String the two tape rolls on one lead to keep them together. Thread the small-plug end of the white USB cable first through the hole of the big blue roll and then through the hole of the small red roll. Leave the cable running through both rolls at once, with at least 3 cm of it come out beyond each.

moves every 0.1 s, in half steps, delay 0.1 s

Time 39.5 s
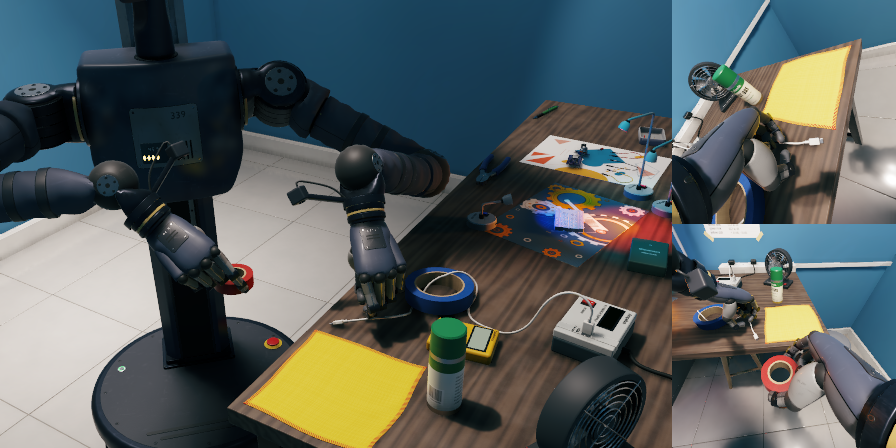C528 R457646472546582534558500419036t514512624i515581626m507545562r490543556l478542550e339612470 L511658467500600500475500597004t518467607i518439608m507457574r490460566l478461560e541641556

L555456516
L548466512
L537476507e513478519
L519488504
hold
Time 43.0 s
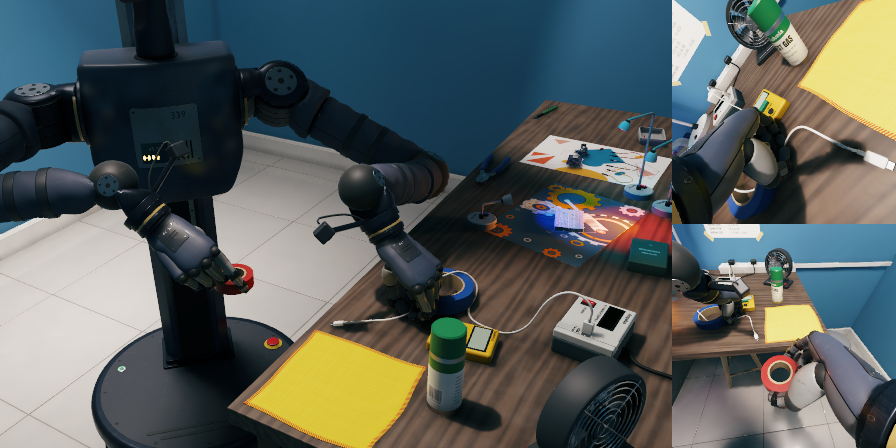C528 R457646472546582534558500419036t514512624i515581626m507545562r490543556l478542550e339612470 L527665470508599507431500572000t518463607i519446608m507457574r490460566l478461560e540642554

Lt500496500i501505499
Lt500495499i500501499
Lt500499499i500501499
Lt500496497i501505497m500500499l501500499
Lt501492495i502509495m500500497r500500497l501500497
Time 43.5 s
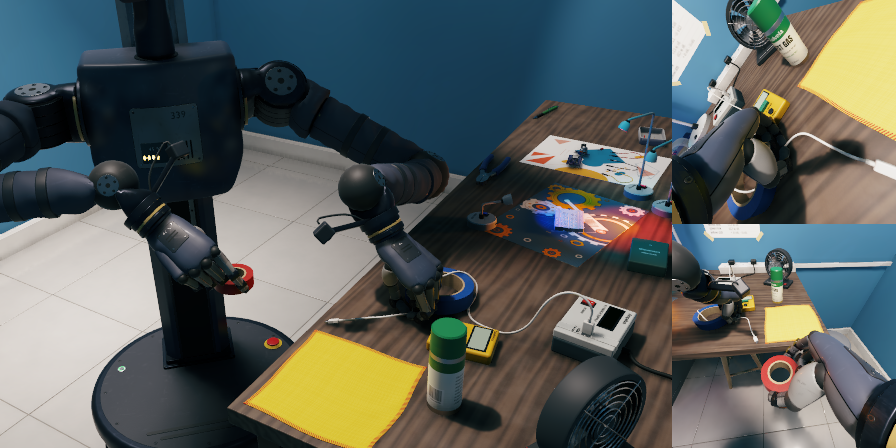C528 R457646472546582534558500419036t514512624i515581626m507545562r490543556l478542550e339612470 L527665470508599507431500572000t517462607i519447608m507457574r490460566l478461560e540642554

Lt501489494i502511494
Lm500500497r500500497
Rt502518498 Lm500500497r500500497l501499497
Li501509494m500500497
Lm500500497r500500497
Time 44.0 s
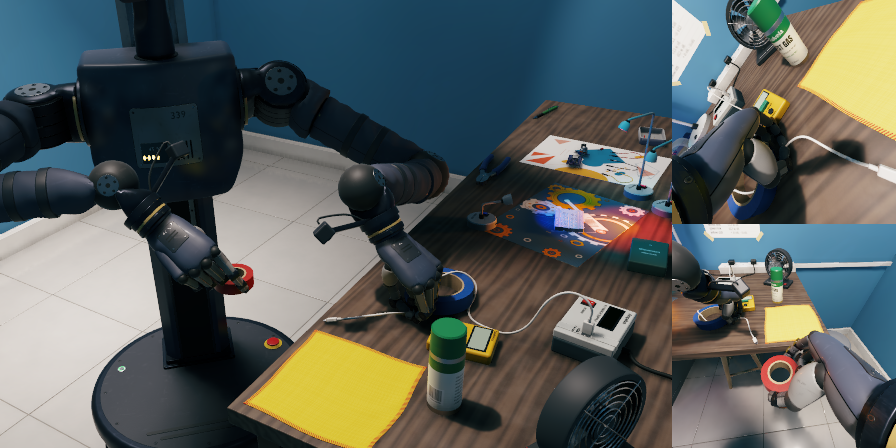C528 R457646472546582534558500419036t514512624i515581626m507545562r490543556l478542550e339612470 L527665470508599507431500572000t518461606i520449608m507457570r490460562l479461556e540642554

Lm500500497r500500497l500500498
Lm500500497l500500498
Lm500500497r500499497l500500498
Lm500500497l500499498
Lm500499498
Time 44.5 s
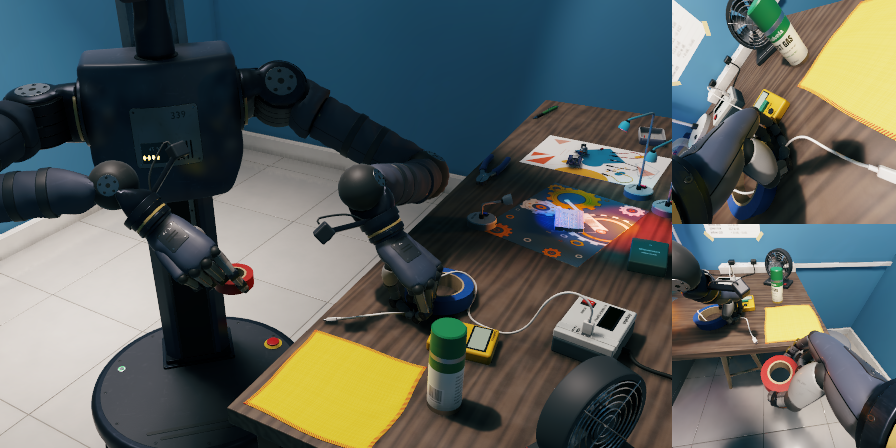C528 R457646472546582534558500419036t514512624i515581626m507545562r490543556l478542550e339612470 L527665470508599507431500572000t518461606i520449608m507457565r490459558l479460553e540642554

Lr500499499
Lm500499499l500499499
Lr499499499
L499486502499500502500r499499499
L497468500499502502500r499499499
